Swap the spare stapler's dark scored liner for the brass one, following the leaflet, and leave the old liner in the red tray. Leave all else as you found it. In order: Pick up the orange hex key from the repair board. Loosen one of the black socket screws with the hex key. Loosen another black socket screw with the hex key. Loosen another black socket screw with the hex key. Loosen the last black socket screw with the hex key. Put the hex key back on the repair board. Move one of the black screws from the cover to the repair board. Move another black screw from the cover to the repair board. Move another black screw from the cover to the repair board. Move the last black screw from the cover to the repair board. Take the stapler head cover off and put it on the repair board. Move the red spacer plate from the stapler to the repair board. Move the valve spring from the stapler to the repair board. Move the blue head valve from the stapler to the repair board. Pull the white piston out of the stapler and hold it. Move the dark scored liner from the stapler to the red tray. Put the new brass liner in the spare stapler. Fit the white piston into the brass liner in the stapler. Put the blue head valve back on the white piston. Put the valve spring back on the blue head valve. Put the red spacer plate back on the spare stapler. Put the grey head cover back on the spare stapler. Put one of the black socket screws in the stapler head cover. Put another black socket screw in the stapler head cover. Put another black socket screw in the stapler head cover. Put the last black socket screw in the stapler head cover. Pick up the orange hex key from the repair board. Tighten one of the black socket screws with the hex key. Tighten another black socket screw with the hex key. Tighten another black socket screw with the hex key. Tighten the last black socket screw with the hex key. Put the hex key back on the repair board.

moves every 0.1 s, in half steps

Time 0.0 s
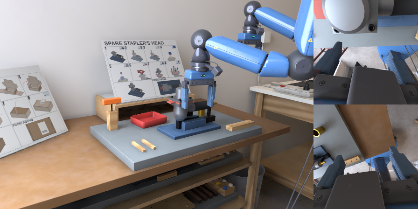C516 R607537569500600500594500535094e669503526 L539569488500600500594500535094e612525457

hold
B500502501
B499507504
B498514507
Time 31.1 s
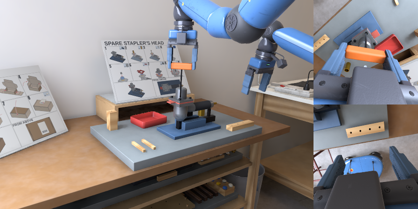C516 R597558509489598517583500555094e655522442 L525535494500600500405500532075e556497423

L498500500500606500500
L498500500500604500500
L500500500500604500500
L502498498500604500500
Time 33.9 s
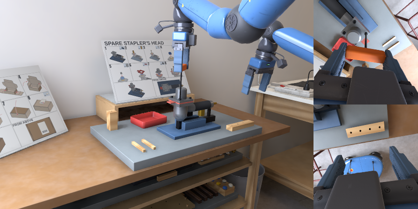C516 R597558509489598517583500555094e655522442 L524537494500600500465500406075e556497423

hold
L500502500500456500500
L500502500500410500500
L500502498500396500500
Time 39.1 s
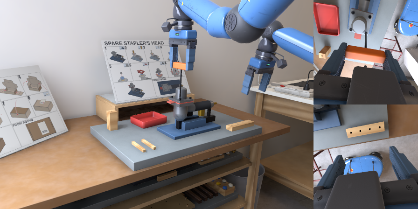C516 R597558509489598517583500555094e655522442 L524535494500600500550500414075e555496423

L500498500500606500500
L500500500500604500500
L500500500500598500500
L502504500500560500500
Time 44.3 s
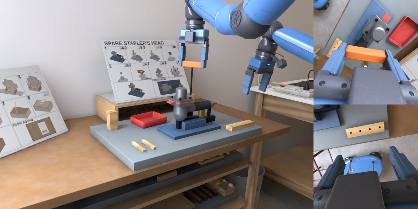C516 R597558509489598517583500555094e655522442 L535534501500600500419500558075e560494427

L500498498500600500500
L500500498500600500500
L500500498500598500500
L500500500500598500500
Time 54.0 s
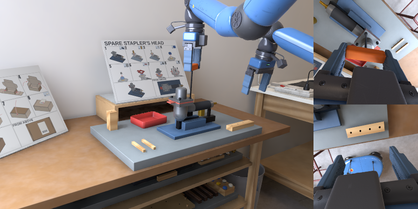C516 R597558509489598517583500555094e655522442 L535537501500600500453500412075e560495426

hold
L500502500
hold
hold
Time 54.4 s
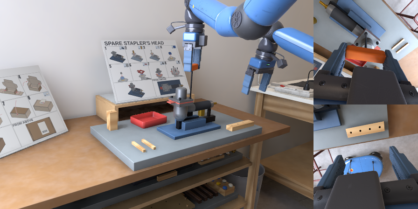C516 R597558509489598517583500555094e655522442 L535537501500600500453500412075e560495427

L500502500500454500500
L500502498500410500500
L500502498500396500500
L498502498500392498500
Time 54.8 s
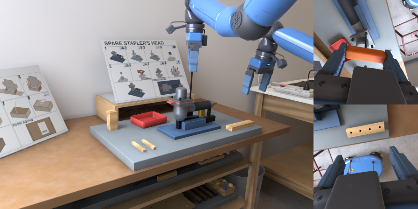C516 R597558509489598517583500555094e655522442 L535537501500600500506501400075e560495426

L498502498500392498500
L500502500498394500500
L500502500498394500500
L500502498500394500500
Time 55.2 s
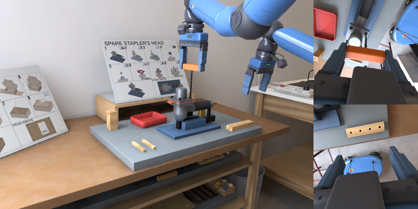C516 R597558509489598517583500555094e655522442 L534537501500600500577500436075e560494427

L500502498500394500500
L500502498500394500500
L500502498498392500500
L500502498498392500500
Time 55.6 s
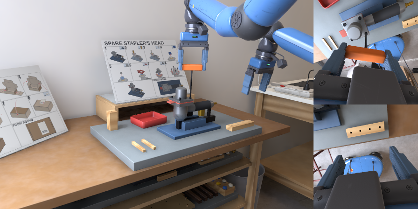C516 R597558509489598517583500555094e655522442 L535537501500600500599500513075e560495426

L500502498500392500500
L500502498500394500500
L500502498500394498500
L500502498500394498500
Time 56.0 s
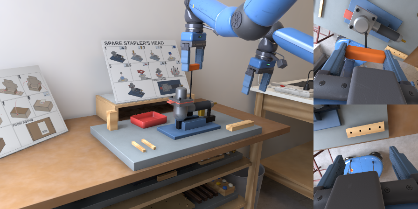C516 R597558509489598517583500555094e655522442 L535537501500600501558500582075e560495426

L502502500498394500500
L502502500498394500500
L502502500500394500500
L500502498500394498500
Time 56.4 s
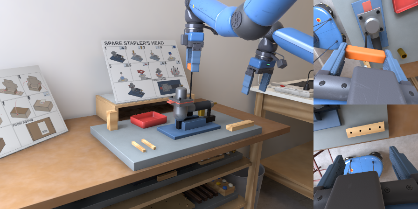C516 R597558509489598517583500555094e655522442 L535537501500600500480500598075e560495426

L500502498500394498500
L500502500500394498500
L502502500498394500500
L502502500500394500500
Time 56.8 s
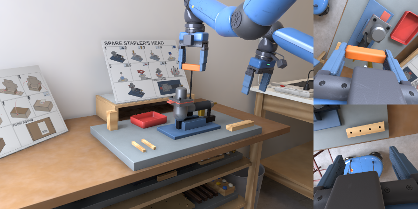C516 R597558509489598517583500555094e655522442 L535537501500600500414500552075e560495427

L500502500500394500500
L500502500500402498500
L500496500500440498500
L500488500500488500500
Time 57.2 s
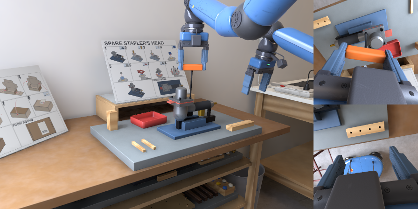C516 R597558509489598517583500555094e655522442 L535537501500600500401500487075e560495426

L502488500500542500500
L502490498500586500500
L502496498500602500500
L500498498500604500500
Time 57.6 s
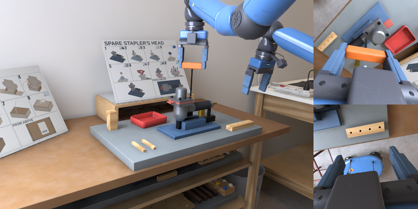C516 R597558509489598517583500555094e655522442 L535535501500600500408500540075e560494427

L500500500500606500500
L500500500500604500500
L500500500500604500500
L500500498500604500500
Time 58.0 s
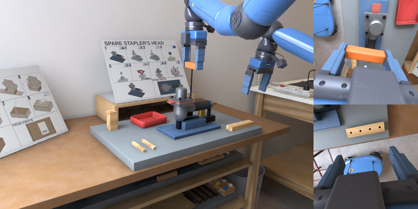C516 R597558509489598517583500555094e655522442 L535535501500600500466500594075e560494427

L500498498500604500500
L500498498500604500500
L500498500500606500500
L500500500500606500500
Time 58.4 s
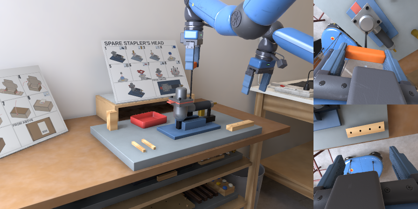C516 R597558509489598517583500555094e655522442 L535535500500600500545500589075e560494427

L500500500500604500500
L500500500500604500500
L500498500500604500500
L500498500500604500500
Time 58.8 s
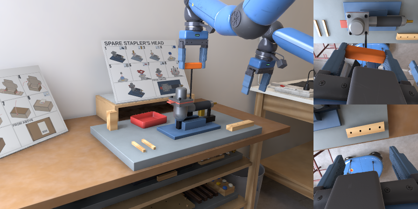C516 R597558509489598517583500555094e655522442 L535535501500600500596500529075e560494427

L500498498500606502500
L500500500500606502500
L500500500500604500500
L500498500500604500500
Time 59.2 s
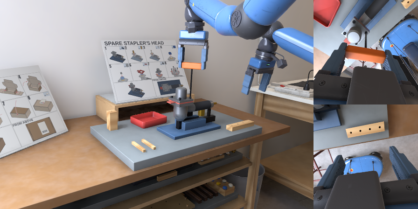C516 R597558509489598517583500555094e655522442 L534535501500600500587500450075e560494427

L500498500500604500500
L500500500500606500500
L500498500500606500500
L500498500500604500500
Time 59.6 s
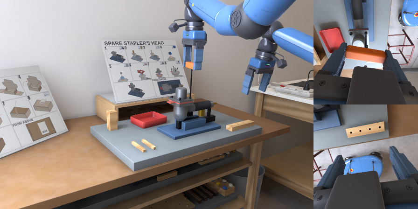C516 R597558509489598517583500555094e655522442 L534535501500600500523500403075e560494427

L502500500500604500500
L502500500500598500500
L502504500500560500500
L500506500500520500500
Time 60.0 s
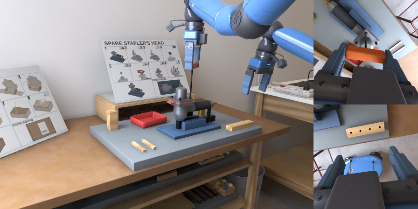C516 R597558509489598517583500555094e655522442 L535536501500600500458500409075e560494427

L500508498
L500506498
L500504498500500500500
hold
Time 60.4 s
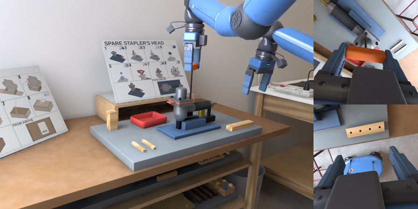C516 R597558509489598517583500555094e655522442 L535537501500600500457500410075e560495427

hold
L500502500500454500500
L500502500500410500500
L500502500500396500500
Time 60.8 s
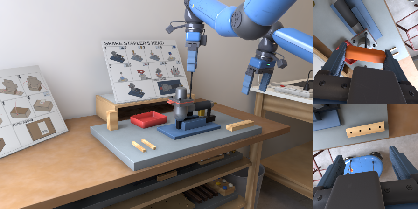C516 R597558509489598517583500555094e655522442 L535537501500600500489500401075e560495426

L500502500500394500500
L500502498500394500500
L500502498500394500500
L500502498500392498500
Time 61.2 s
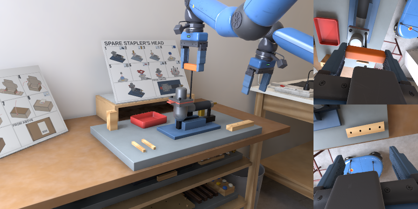C516 R597558509489598517583500555094e655522442 L535537501500600501565501424075e560495426

L500502498498392498500
L500502498498394500500
L500502498498394500500
L500502498500394500500
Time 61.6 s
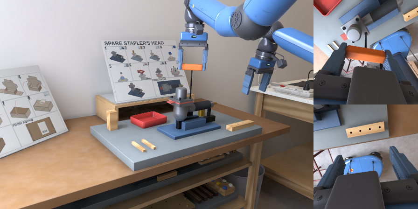C516 R597558509489598517583500555094e655522442 L535537501500600500600500496075e560495426

L500502498500396500500
L500502498500394498500
L500502498500394498500
L502502500498394500500
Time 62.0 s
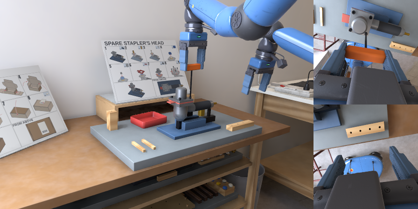C516 R597558509489598517583500555094e655522442 L534537501500600501572499570075e560495426

L502502500498394500500
L502502498500394500500
L500502498500396498500
L500502498500394498500
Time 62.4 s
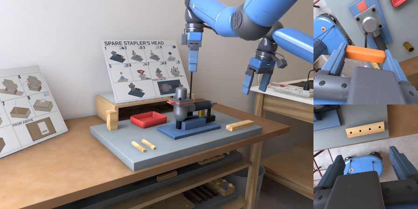C516 R597558509489598517583500555094e655522442 L535537501500600500499500600075e560495426

L500502500500394498500
L502502500498394500500
L502502500498394500500
L500502500500396500500
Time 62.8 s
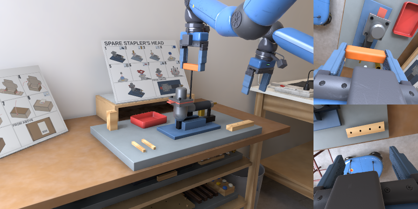C516 R597558509489598517583500555094e655522442 L535537501500600500426500567075e560495427

L500502498500396498500
L500502498500396498500
L500502500500402500500
L502496500500440500500
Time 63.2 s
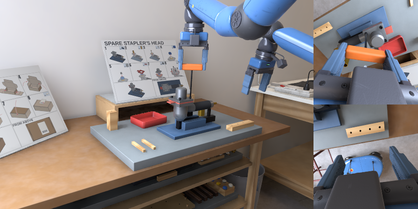C516 R597558509489598517583500555094e655522442 L535536501500600500400500495075e560495427

L502488500500488500500
L500488500498542500500
L500490500500586500500
L502496498500602500500
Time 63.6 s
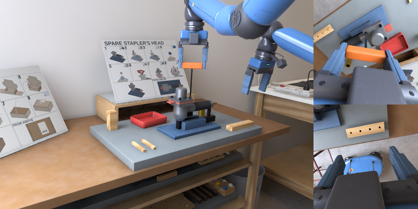C516 R597558509489598517583500555094e655522442 L535535501500600500402500521075e560494427

L502498498500604500500
L500500498500606500500
L500500498500604500500
L500500500500604500500
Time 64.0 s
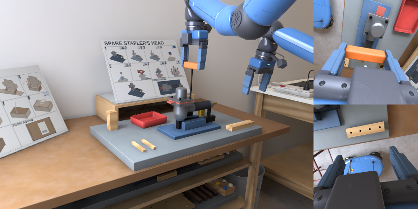C516 R597558509489598517583500555094e655522442 L535535500500600500447500585075e560495427

L500500500500604500500
L500498500500606500500
L500498498500606500500
L500498498500604500500
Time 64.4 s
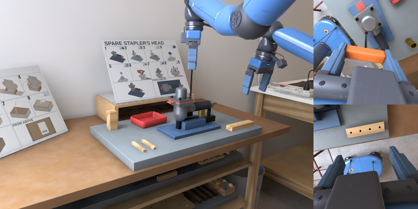C516 R597558509489598517583500555094e655522442 L535535501500600500526500597075e560494427

L500500500500604500500
L500500500500604500500
L500498500500606500500
L500498500500604502500
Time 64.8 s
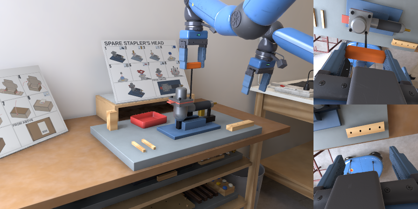C516 R597558509489598517583500555094e655522442 L535535501500600500588500547075e560494427

L500498500500604502500
L500500500500606500500
L500500500500606500500
L500498500500604500500
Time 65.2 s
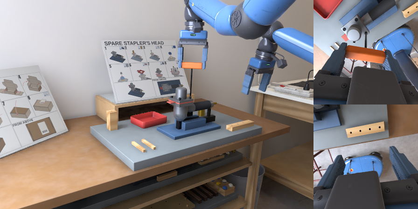C516 R597558509489598517583500555094e655522442 L534535501500600500595500468075e560494427

L500498500500604500500
L500500500500604500500
L500500500500606502500
L500498500500606502500
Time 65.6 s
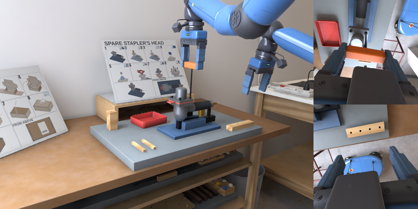C516 R597558509489598517583500555094e655522442 L534535501500600500542500409075e560494427

L502498498500604500500
L502498500500604500500
L500500500500598500500
L500504500500560500500
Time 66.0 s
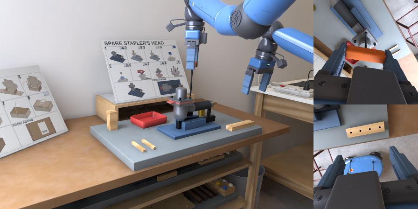C516 R597558509489598517583500555094e655522442 L535535501500600500465500406075e560494427

L500508500500520500500
L500508498
L500506498
hold
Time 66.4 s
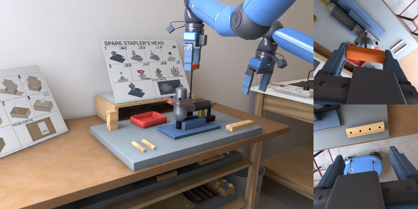C516 R597558509489598517583500555094e655522442 L534536501500600500457500410075e560495427

hold
L500502500500454500500
L500502500500410500500
L500502500500396500500
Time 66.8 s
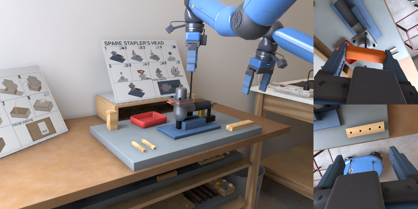C516 R597558509489598517583500555094e655522442 L535536501500600500489500401075e560495427

L500502500500394500500
L500502498500392500500
L500502498500394500500
L500502498500394500500
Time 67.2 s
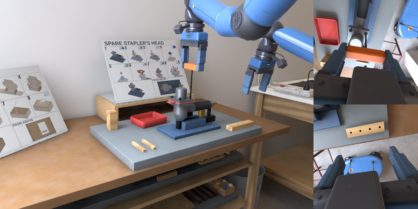C516 R597558509489598517583500555094e655522442 L535536501500600501565501424075e560495426

L500502500500394498500
L500502500500392498500
L500502498500392500500
L500502498498394500500
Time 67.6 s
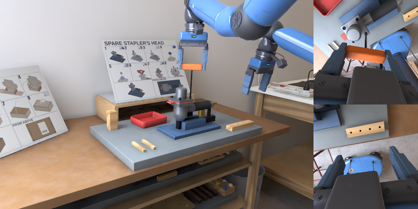C516 R597558509489598517583500555094e655522442 L535536501500600501600500495075e560495426

L500502500498394498500
L500502498500394500500
L502502498500394500500
L500502498500394500500
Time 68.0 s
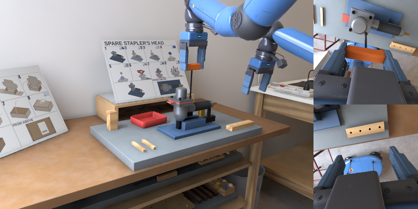C516 R597558509489598517583500555094e655522442 L535536501500600500572500570075e560495426

L500502498500396498500
L500502500500394498500
L502502500498394500500
L502502500498394500500
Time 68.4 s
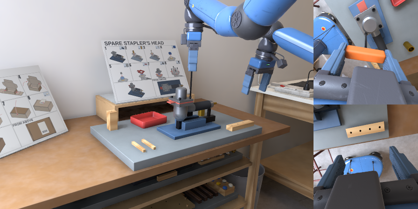C516 R597558509489598517583500555094e655522442 L535536501500600500499500600075e560495427

L500502498500394500500
L500502498500394498500
L500502500500394498500
L502502500500396500500
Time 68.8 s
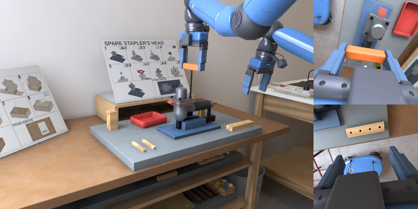C516 R597558509489598517583500555094e655522442 L535536501500600500426500568075e560495427

L502502500500394500500
L500502500500394500500
L500502500500402498500
L500496500500440498500
